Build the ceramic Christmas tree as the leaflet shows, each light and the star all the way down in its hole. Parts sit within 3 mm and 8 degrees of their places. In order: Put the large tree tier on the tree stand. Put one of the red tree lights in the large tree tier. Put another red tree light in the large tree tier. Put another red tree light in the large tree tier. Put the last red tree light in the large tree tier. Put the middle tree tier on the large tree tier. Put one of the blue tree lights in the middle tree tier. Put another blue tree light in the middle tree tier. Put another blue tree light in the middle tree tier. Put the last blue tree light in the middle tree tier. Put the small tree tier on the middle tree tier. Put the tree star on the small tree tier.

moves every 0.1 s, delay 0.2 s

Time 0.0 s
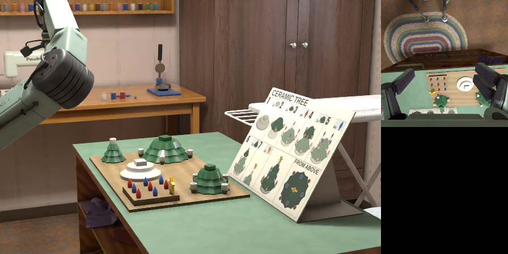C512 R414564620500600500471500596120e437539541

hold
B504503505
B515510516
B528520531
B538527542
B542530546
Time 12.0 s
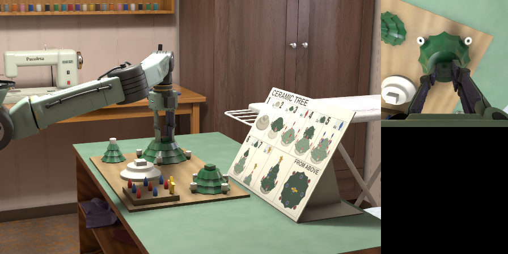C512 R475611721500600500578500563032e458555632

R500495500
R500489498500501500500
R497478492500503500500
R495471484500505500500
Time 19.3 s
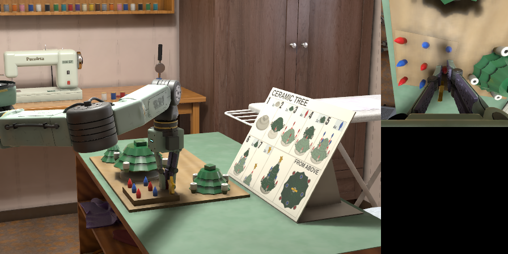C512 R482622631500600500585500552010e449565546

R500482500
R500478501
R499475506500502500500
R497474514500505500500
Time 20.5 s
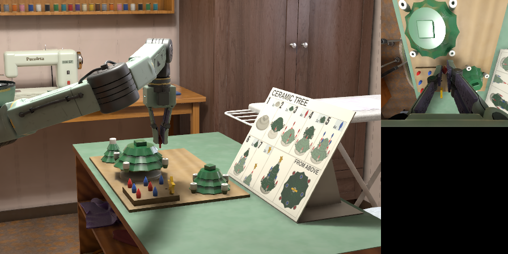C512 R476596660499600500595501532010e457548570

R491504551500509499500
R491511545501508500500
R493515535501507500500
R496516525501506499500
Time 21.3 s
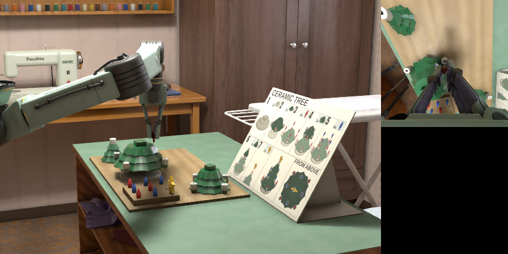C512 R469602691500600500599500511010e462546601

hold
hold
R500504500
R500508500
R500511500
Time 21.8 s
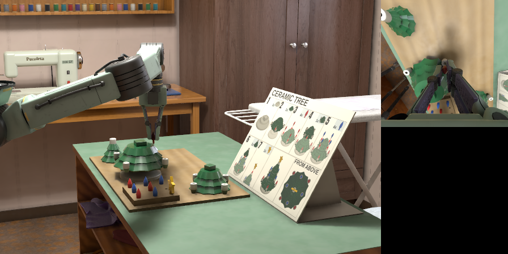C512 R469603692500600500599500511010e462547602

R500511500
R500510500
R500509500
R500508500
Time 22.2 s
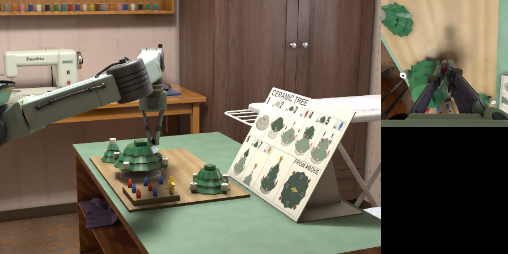C512 R469607692500600500599500511010e463549602

R500506500
R500504500
hold
hold
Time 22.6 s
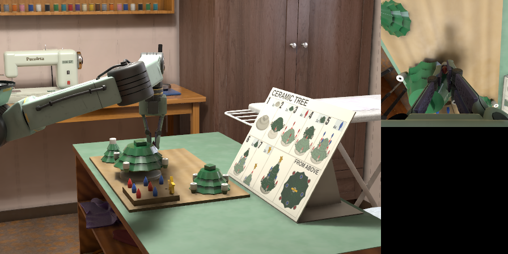C512 R469610692500600500599500511010e463550602

hold
R500500500500500500510
R500500500500500500509
hold
hold
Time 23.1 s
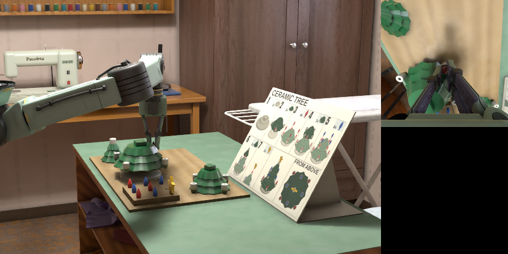C512 R469610692500600500599500511012e463551602

R500497500
R500491500
R500482500501501500500
R500474499
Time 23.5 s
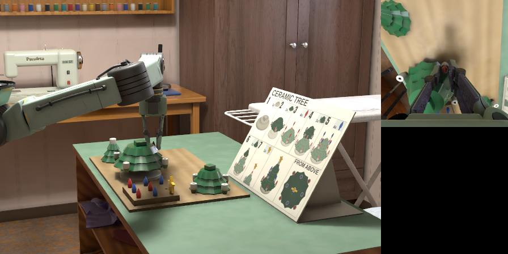C512 R469609692500600500599500511019e463550602

R499470490500503500509
R498473477499505500500
R498481463500507500500
R498491453500507500500
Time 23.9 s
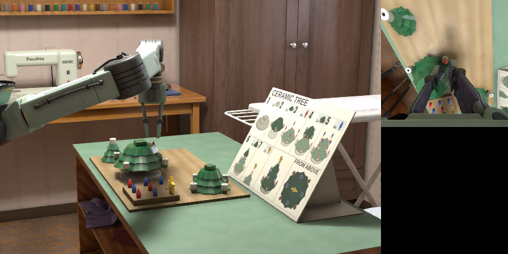C512 R468599689500600500600500508020e462546600

R497500446500508500500
R496506445499508501500
R496510446499508501500
R497512447500508501500
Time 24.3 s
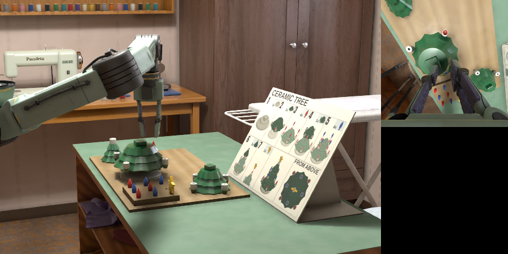C512 R468596669501600501600499497028e458542582

R497514446500508501500
R497515447499508501500
R496517447499508501500e476513454
R497518448499508500500e473515455
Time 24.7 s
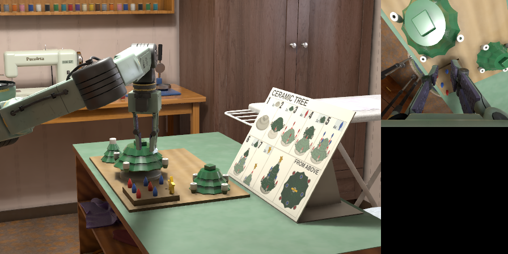C512 R467601647500600501599500485028e452544560

R497517449500507500500
R497516454500507500500
R497514461499506501500
R498512469499505501500
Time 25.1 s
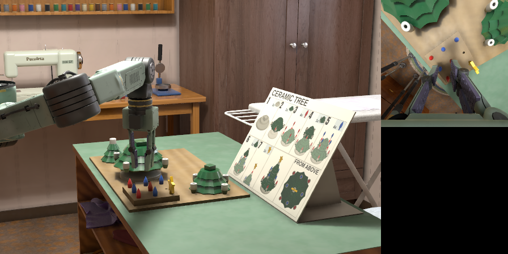C512 R466608625501600501597500475028e441550541

R499509477499503500500
R499506485499502500500
R499503492
R500501497500501500500
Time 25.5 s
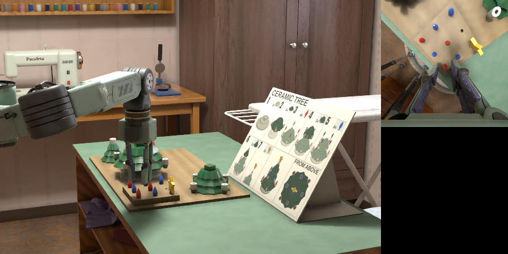C512 R465612613500600500595500469028e431554530

hold
hold
R500504500500500500496
R500508500
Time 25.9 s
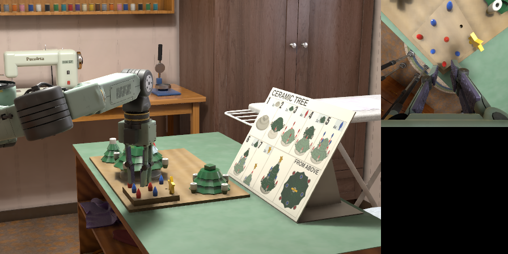C512 R465613612500600500595500467028e429554529

R499514500
R499517500
R499516500
R500511500
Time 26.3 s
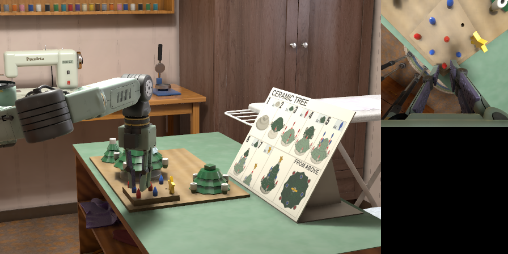C512 R465617612500600500595500467024e430556529

R500508500
R500506500
hold
hold
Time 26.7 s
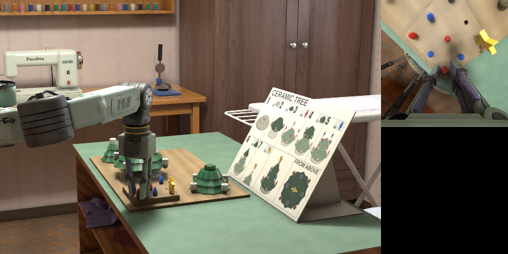C512 R465622612500600500595500467024e430558528

R500500500500500500476
hold
hold
hold
hold
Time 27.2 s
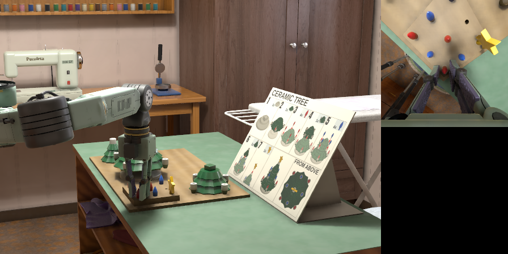C512 R465622612500600500595500467019e430558528

hold
hold
hold
R500499500
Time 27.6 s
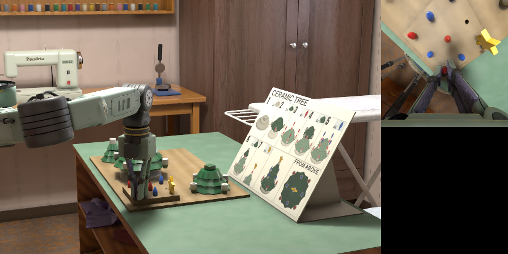C512 R465622612500600500595500467010e430558528

R500494500
R500487501
R498480506500503500500
R496475514500506500500
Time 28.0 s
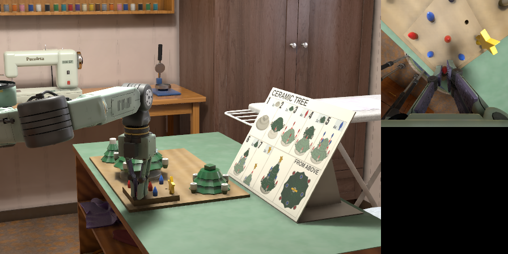C512 R465621612500600500595500467010e430558528

R492474528499510500500
R488475541500513501500
R486478550500514500500
R485482552500514500500e534492539
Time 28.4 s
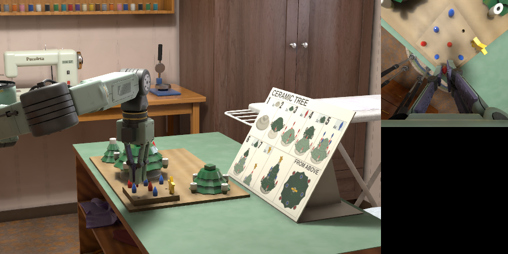C512 R463612618500600500592500460010e433552533

R486487550501514500500e533498541
R486491548501514501500e531501541
R489495540501511500500e525504536
R491498532501508500500e519505529
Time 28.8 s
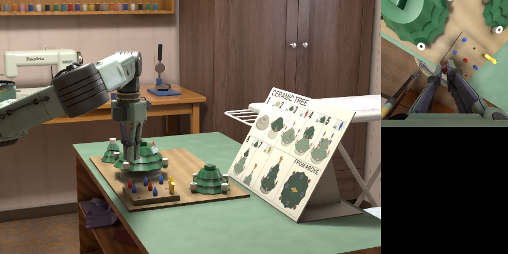C512 R457604639500600500581500442010e446546549

R494500521500506500500
R496500512500504500500
R498501506
hold
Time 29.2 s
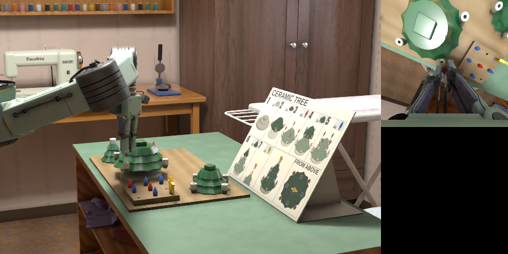C512 R452602653500600500573500431010e453546563

hold
hold
R500504499
R500508500
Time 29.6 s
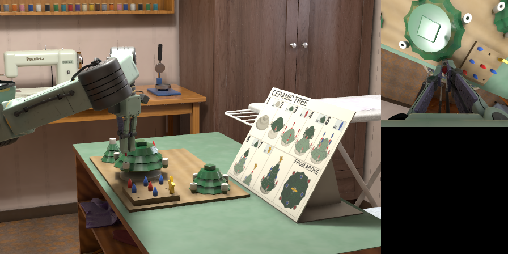C512 R452602654500600500572500430010e454545564

R500511500
R500511500
R500510500
R500509500
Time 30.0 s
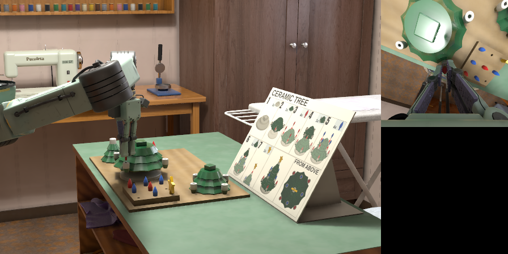C512 R452606654500600500572500430010e454546564

R500508500
R500506500
hold
R500501500
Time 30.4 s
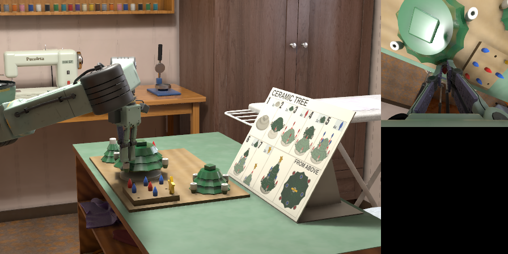C512 R452610654500600500572500431010e455548564

hold
hold
R500500500500500500510
R500500500500500500509
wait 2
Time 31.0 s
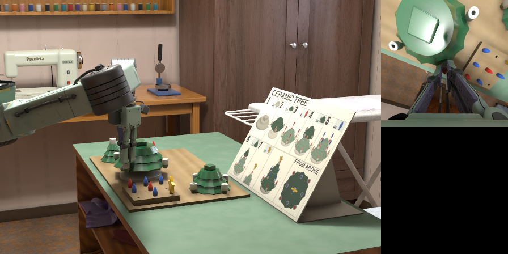C512 R452610654500600500572500431010e455548564

R500497500
R500491500
R500484499
R501479499500501500500
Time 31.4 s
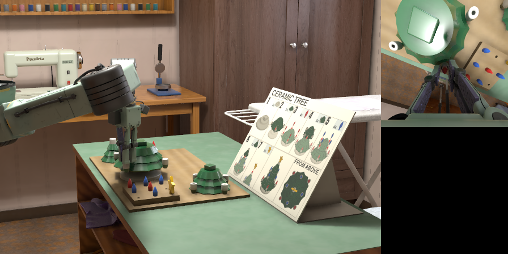C512 R452610654500600500572500431019e455548564

R505481493500503500509
R512490484500506500500
R519502473500510500500
R525512464500513500500
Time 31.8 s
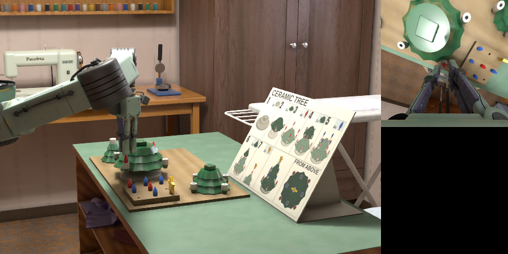C512 R453602653500600500571500429020e453545563

R527518460500514500500
R526520462500513500500
R522517468500511500500
R519514473500509500500
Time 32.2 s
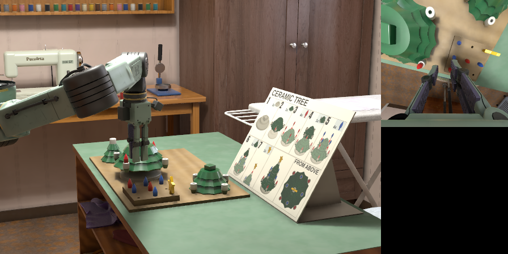C512 R463606640500600500558500418028e447548550

R514510480500507500500
R508506488499505499500
R504503493
hold
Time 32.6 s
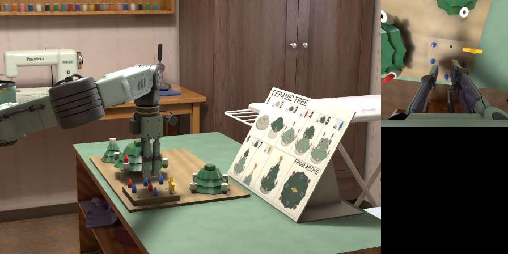C512 R471612628499600501546501411028e443552542

R501500499500500500500
hold
hold
R499503501500500500496
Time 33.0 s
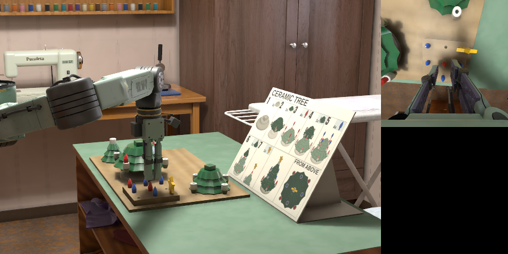C512 R472613626500600500544500410028e442552541

R499508501
R499513501
R499517500
R499516500
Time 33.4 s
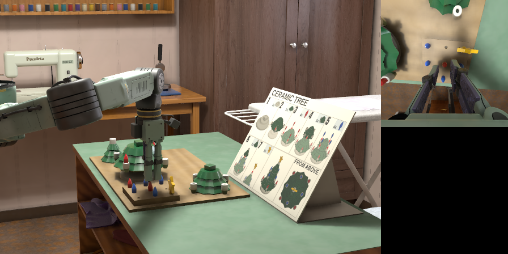C512 R472614627500600500544500410024e442552541

R500512500
R500508500
R500506500
hold
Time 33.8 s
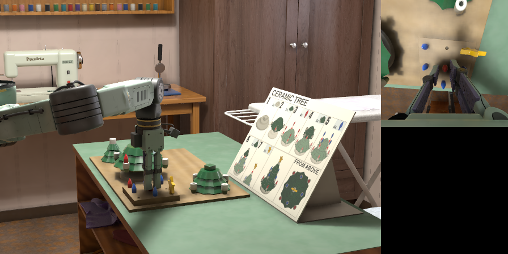C512 R471620627500600500544500410024e443555541

hold
R500500500500500500476
hold
hold
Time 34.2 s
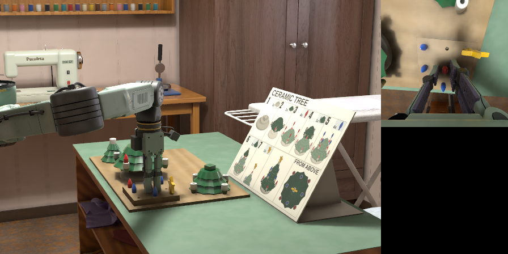C512 R471622627500600500544500410024e443556541

hold
hold
hold
hold
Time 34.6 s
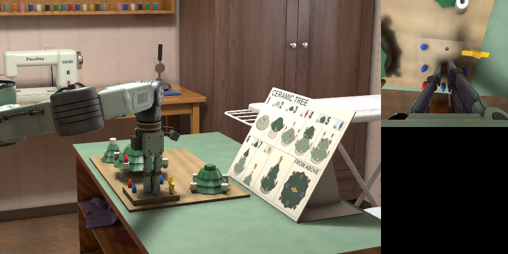C512 R472622627500600500544500410011e443556541

hold
R500499500
R500494500
R500488500e499498500
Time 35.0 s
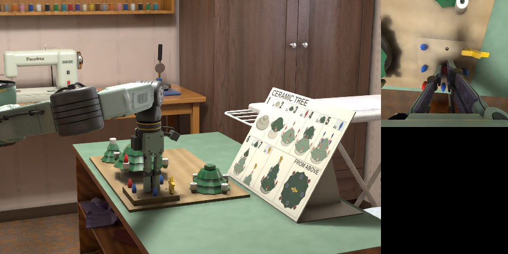C512 R472622627500600500544500410010e443556541

R501481504500502500500
R503477510500505500500
R506475524500508500500
R508476537500510500500
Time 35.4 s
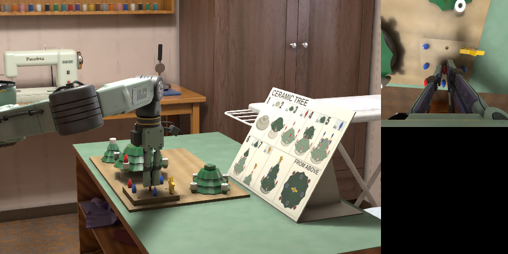C512 R472617627500600500543500410010e443555541

R511479547500512500500
R511483549500512500500
R511487547500511500500
R510490543501510499500
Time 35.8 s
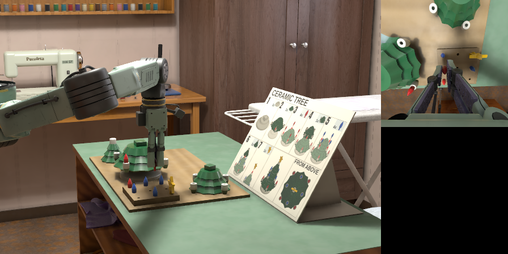C512 R475608641500600500530500405010e450548554

R508493535501509499500
R506495528501507499500
R504498519500505500500e508504517
R503500511e507509510
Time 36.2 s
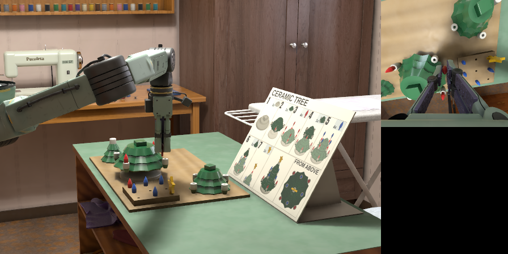C512 R478603659500600500516500401010e456544571

R502500505500501500500e504507504
hold
R500500500
hold
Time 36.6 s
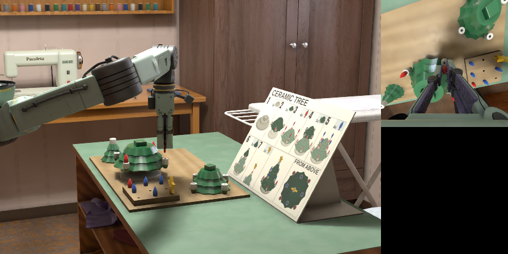C512 R479602665500600500511500401009e459546577

R500501500
R500504500
R500508500
R500511500
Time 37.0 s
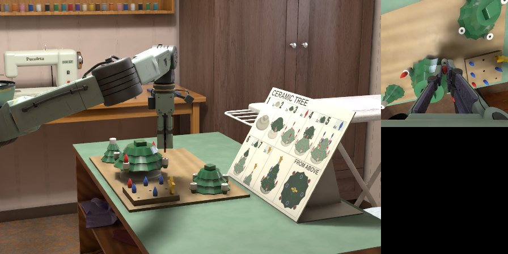C512 R479602665500600500511500401009e459546577

R500512500
R500510500
R500509500
R500508500
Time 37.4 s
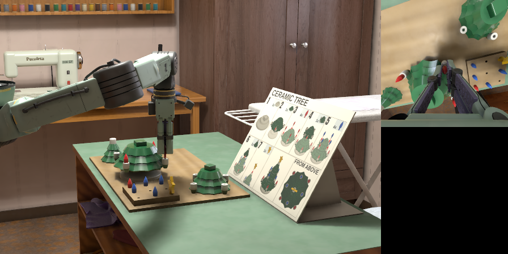C512 R479607665500600500511500401009e459547577

R500507500
hold
R500501500
hold
